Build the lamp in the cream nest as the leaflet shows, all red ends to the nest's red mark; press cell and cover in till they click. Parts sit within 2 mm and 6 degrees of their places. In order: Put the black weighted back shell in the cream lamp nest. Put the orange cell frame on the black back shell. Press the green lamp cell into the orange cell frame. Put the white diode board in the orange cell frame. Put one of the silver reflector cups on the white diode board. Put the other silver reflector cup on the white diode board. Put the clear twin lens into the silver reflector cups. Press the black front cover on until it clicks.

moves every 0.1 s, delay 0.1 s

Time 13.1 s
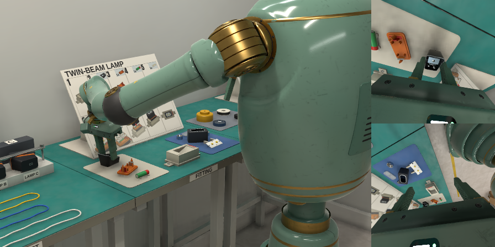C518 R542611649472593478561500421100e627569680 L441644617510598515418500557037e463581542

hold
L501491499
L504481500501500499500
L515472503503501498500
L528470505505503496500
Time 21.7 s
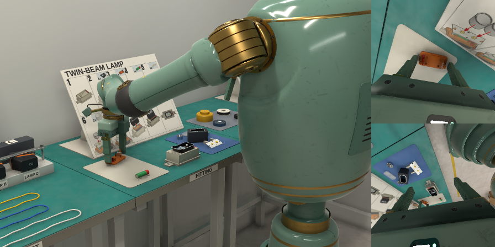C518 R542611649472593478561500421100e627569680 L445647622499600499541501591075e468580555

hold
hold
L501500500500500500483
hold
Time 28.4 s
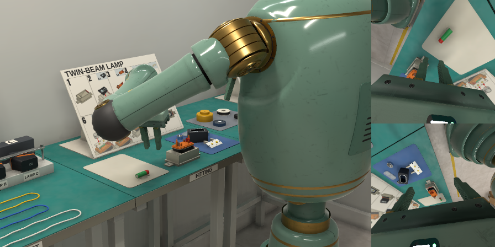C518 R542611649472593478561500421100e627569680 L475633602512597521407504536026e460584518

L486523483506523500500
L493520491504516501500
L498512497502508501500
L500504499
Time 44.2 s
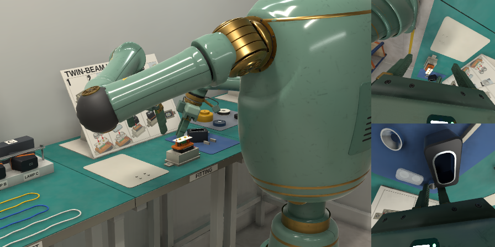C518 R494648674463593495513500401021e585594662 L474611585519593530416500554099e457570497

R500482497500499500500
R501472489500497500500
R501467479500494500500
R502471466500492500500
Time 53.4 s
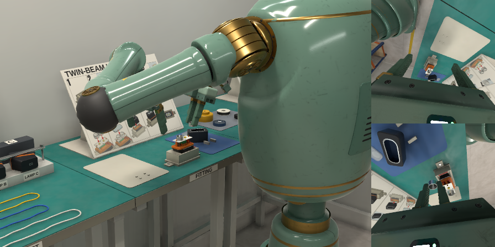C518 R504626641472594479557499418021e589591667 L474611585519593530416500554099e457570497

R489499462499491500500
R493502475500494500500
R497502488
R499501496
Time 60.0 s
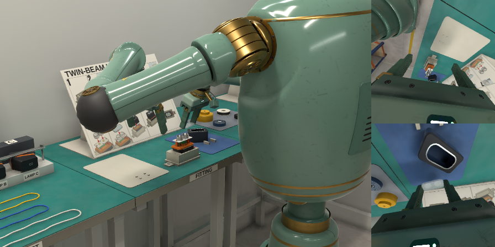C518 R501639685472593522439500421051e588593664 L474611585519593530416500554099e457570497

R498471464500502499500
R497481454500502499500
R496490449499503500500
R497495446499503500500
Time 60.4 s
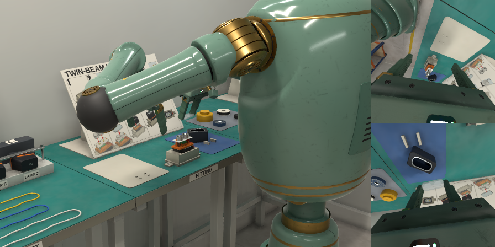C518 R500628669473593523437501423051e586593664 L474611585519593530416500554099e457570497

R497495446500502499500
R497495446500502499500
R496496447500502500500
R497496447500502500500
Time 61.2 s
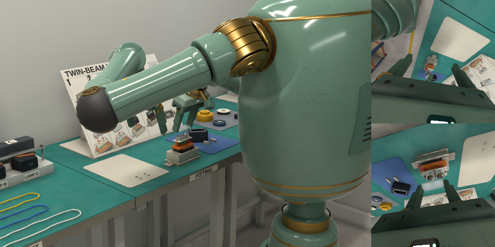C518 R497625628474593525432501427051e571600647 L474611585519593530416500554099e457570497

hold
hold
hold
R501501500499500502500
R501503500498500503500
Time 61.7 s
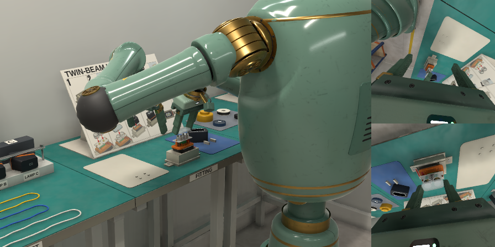C518 R497626626475594525432501427051e570600645 L474611585519593530416500554099e457570497

R500505501498500502500
R500506501498500501500
R500506500
R501504499
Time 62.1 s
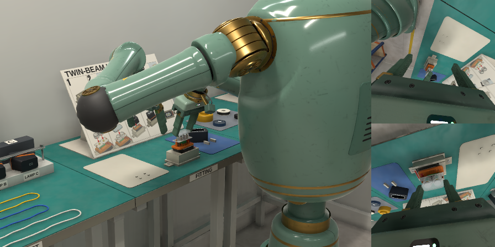C518 R497628627473594522432497427051e572601646 L474611585519593530416500554099e457570497

R501502499
hold
hold
hold
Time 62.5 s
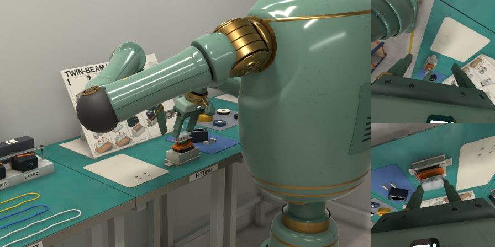C518 R497629626472594522432497427051e573602646 L474611585519593530416500554099e457570497

R500500500500500500510
R500500500500500500509
hold
hold
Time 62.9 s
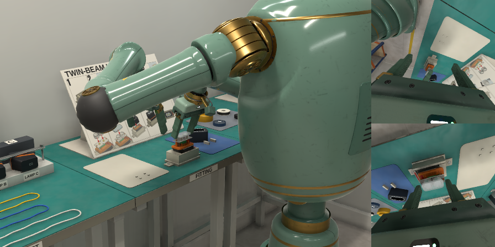C518 R497629626472594522432497427060e573602646 L474611585519593530416500554099e457570497

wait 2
R501491501500501500500
R502483505500503500500
R506483519500508500500
R510489534500513499523
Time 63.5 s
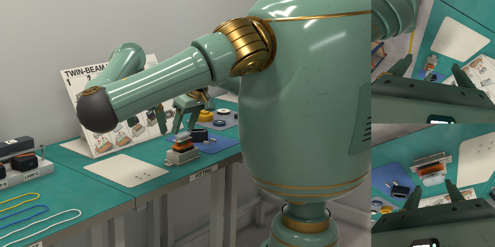C518 R498625628473594522429497429060e572601646 L474611585519593530416500554099e457570497

R512497541500516499500
R512504542500517499500
R512508541501517499500
R512508539501517499500
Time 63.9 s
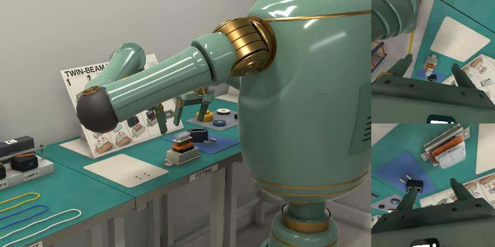C518 R503625645480594528415498447083e576600651 L474611585519593530416500554099e457570497

R512507539500517499500
R512508540500517499500
R511513539501516499500
R511517535501515499500
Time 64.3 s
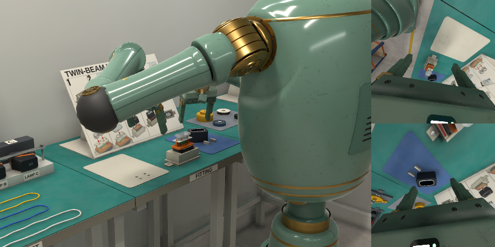C518 R508629662489594532405499470083e581599655 L474611585519593530416500554099e457570497

R508519524500512500500
R505518513500508500500
R502511504
hold
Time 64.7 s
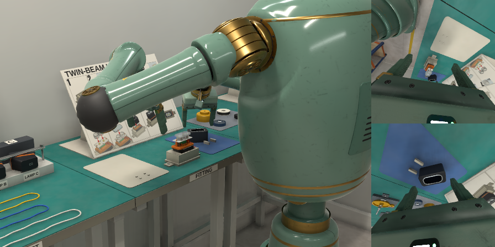C518 R511636671495594533401500485083e584599657 L474611585519593530416500554099e457570497

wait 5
R500499499
hold
hold
hold
R500504500
R500510500
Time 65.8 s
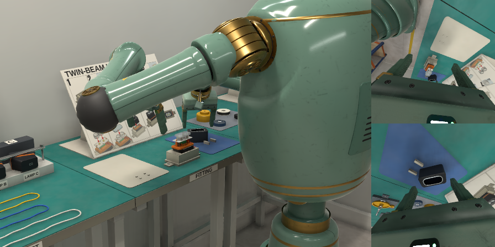C518 R510637670495594533401500485083e584599657 L474611585519593530416500554099e457570497

R500515499
R500516500
R500512500
R500508500
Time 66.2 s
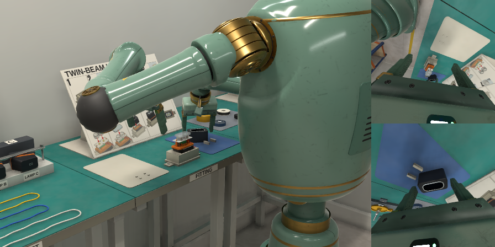C518 R510642670495594533401500485083e584600656 L474611585519593530416500554099e457570497

hold
hold
hold
R501500500500500500477
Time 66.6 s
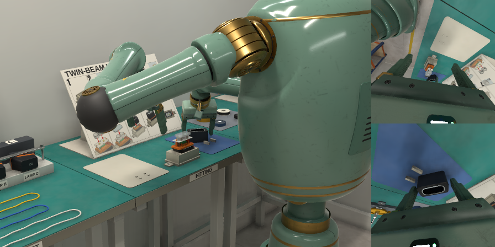C518 R510644670495594533401500485083e584600655 L474611585519593530416500554099e457570497

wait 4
R500499499500500500490
hold
hold
hold
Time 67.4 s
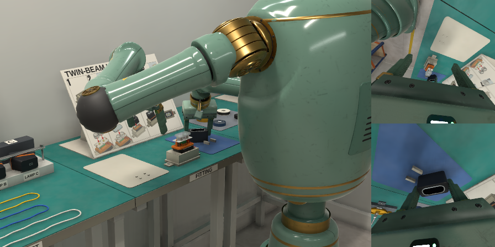C518 R510644670495594533401500485068e585600655 L474611585519593530416500554099e457570497

R500490499500499500500
R499479498500497500500
R498468491501493500500
R495463483500488500500
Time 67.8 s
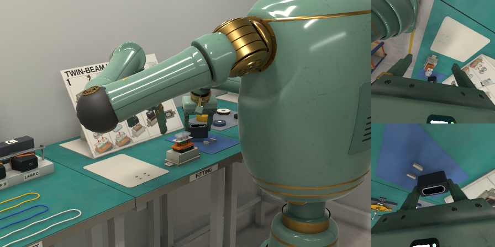C518 R510639670494594533402500482068e584600656 L474611585519593530416500554099e457570497

R492465472500485500500
R490472464500483500500
R488479459500482500500
R487484457500482499500e484492499
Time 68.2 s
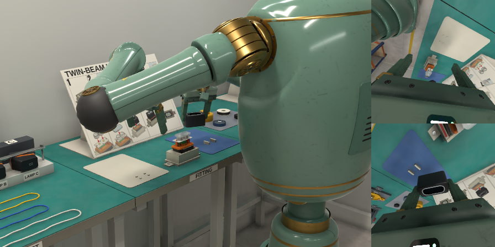C518 R506625657486594531408499460068e581599655 L474611585519593530416500554099e457570497

R488486456500482499500e482482509
R488487456499482500500e481479510
R488488455499483500500e479479506
R489491455499484500500e478485497
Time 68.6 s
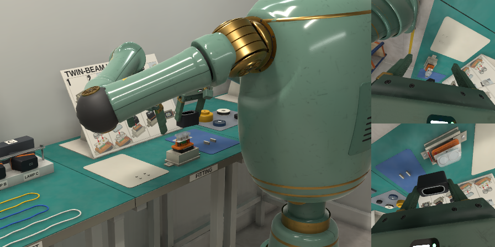C518 R501619639479594527422500438068e573593656 L474611585519593530416500554099e457571497

R492500465499488500500
R495508478499492500500
R498508490
R499503497500498500500
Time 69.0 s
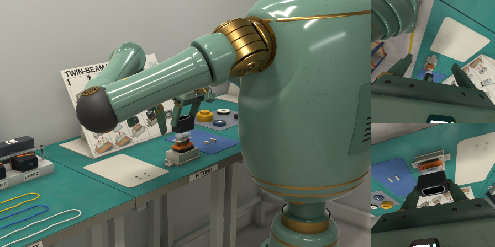C518 R497620626475594522432500426068e567591654 L474611585519593530416500554099e457570497

hold
hold
R501506500
R500512501500501500500
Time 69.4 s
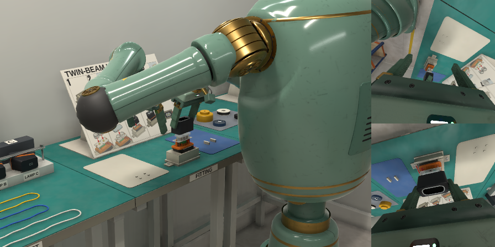C518 R497621626475594522433500426068e567592653 L474611585519593530416500554099e457570497

R500517501
R500518500
R501516500
R501512500
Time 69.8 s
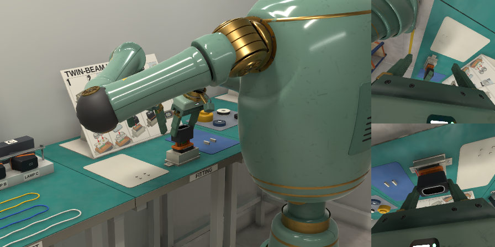C518 R497628626475594522433500426068e569595652 L474611585519593530416500554099e457570497

R501507500
hold
hold
R500502500
R500504500
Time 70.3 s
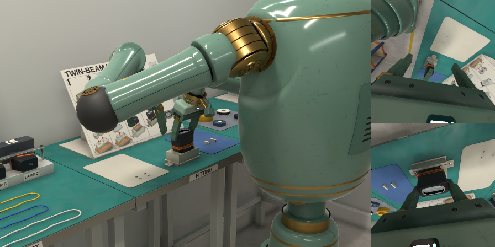C518 R497631626475594522433500426068e570596651 L474611585519593530416500554099e457570497

R500506500
R500507500
R500509500
R500511500
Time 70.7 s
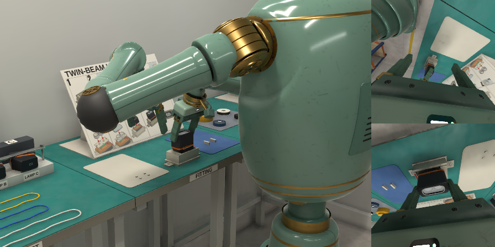C518 R497632626475594523433500426068e571596651 L474611585519593530416500554099e457570497

R500511500
hold
R500507500
R500504500
R500501499
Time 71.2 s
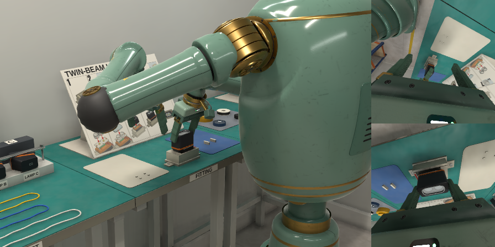C518 R497632626475594523433500426068e571597651 L474611585519593530416500554099e457571497

R500500499
hold
R500500499
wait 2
R500500499500500500510
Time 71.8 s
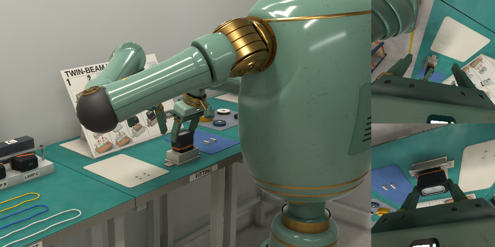C518 R497632626475594523433500426068e571597651 L474611585519593530416500554099e457570497

R500500499500500500509
hold
hold
hold
hold
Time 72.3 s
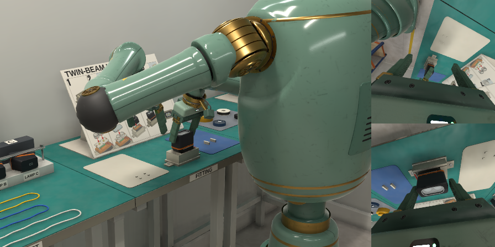C518 R497632626475594523433500426077e571597651 L474611585519593530416500554099e457570497

R501489500
R502478502
R507468508
R514464515500500500523
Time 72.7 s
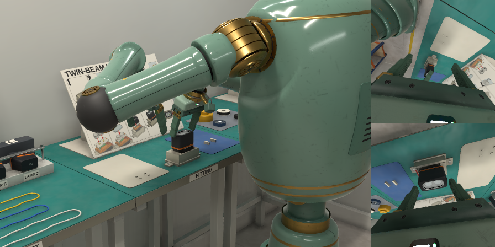C518 R498626627475594523433500426077e570595652 L474611585519593530416500554099e457570497

R523469525e514479532
R530479534e527478538
R535488539
R536493539
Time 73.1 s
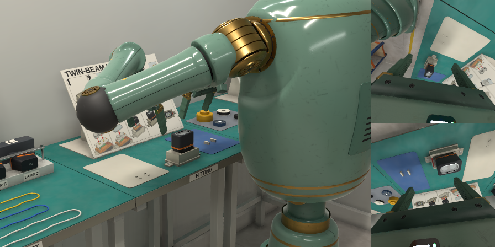C518 R508614638474594523433500426100e575587663 L474611585519593530416500554099e457570497

R529497531
R520498522
R511499512
hold
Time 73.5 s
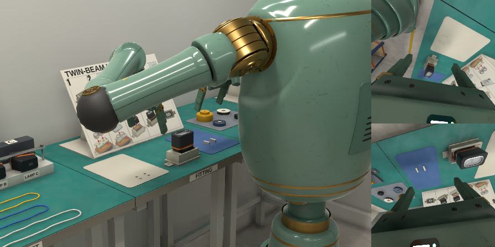C518 R519613650475594523433500426100e590584672 L474611585519593530416500554099e457570497

hold
hold
hold
hold
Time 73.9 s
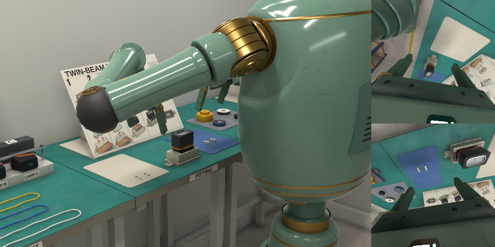C518 R519613650475594523433500426100e592584672 L474611585519593530416500554099e457570497

hold
hold
hold
hold
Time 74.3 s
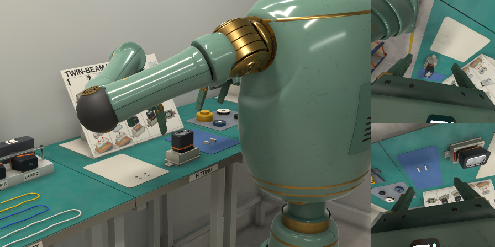C518 R519613650475594523433500426100e592584672 L474611585519593530416500554099e457570497

done
